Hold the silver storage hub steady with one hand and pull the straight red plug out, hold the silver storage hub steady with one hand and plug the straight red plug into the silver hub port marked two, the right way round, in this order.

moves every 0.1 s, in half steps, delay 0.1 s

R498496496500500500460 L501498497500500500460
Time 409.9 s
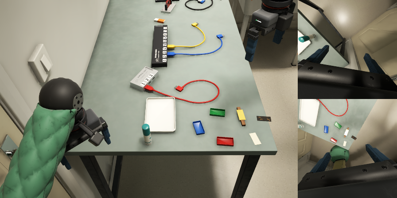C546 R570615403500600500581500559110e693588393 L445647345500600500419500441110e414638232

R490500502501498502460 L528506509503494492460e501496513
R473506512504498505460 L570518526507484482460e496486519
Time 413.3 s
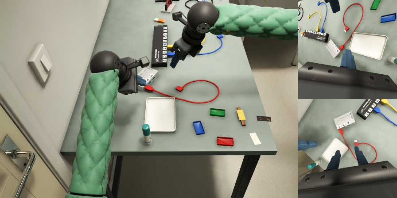C546 R510647435466590526566503575044e654611403 L481655422540578549502552415000e450655275

R431562533515492513500 L477534606501470473500
R435566531515492513500 L480540603500470471500e558478571
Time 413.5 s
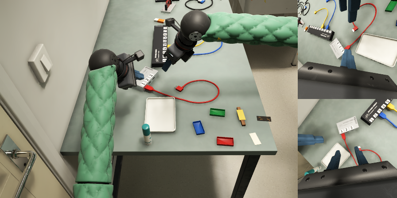C546 R503653439461588528563503577044e649615402 L478658434543574552515551416000e455654282

R440570527515492513500 L481544596501472469500
R446572526513492514500 L483546589502472471500
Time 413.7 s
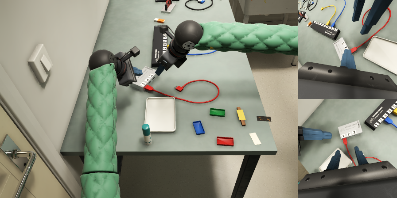C546 R496660442457585531561502579044e645619402 L476663444545569556528549417000e460653288

R455570522512492512500 L488546576503474472500
R465562515511494510500 L492540561503476477500
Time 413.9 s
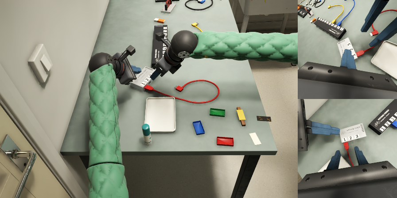C546 R490668445452581533559501581044e641623400 L475668453546564561541545421000e466651294

R478546510509496509500 L495532542503480483500
R486532504507496506500 L496522526503484488500
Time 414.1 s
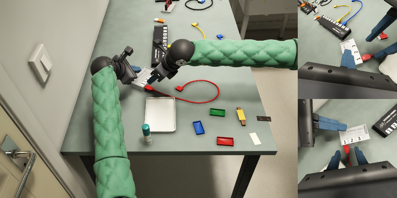C546 R487676447448578535557501582044e639627398 L474673460547559566552542425000e472650299

R494514501 L498510510
R497502497
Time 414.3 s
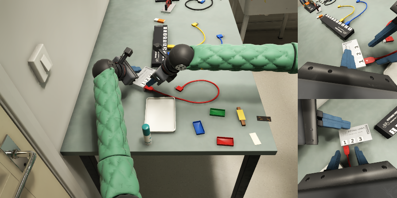C546 R486678447447577536556500583044e638628398 L474674462546558567555541427000e473650300

hold
L499496498
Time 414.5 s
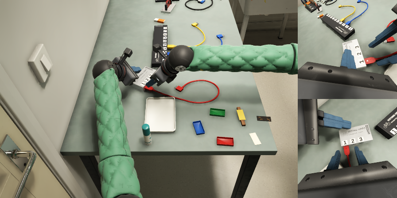C546 R486678447447577536556500583044e638629398 L474675462546557568556541428000e474650300

hold
hold
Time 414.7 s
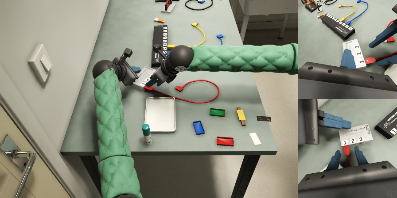C546 R486678447447577536556500583044e638629398 L473675462546557568556541428000e474650300

L500494496
R500494496 L499490494
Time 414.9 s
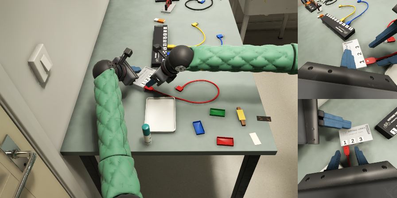C546 R486678447447577536556500583044e638629398 L474675462546558568556541428000e474650300

hold
hold
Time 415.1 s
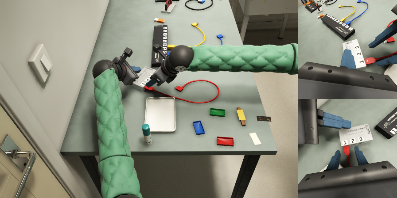C546 R486678447447577536556500583044e638629398 L473674462546557568556541428000e474650300

hold
hold
R494508496 L498510495
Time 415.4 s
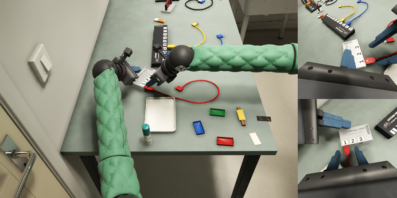C546 R486678447447577536556500583044e638629398 L473674462546558568556541428000e474650300

R488520497501500502500 L496522491
R483530497 L496530491
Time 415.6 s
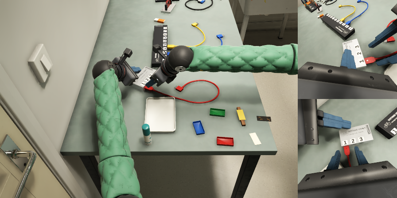C546 R485680447447577536556500583044e637630398 L473677461546558568556541428000e474651299

R485532500 L497526493
R487528499500502500500 L498520495
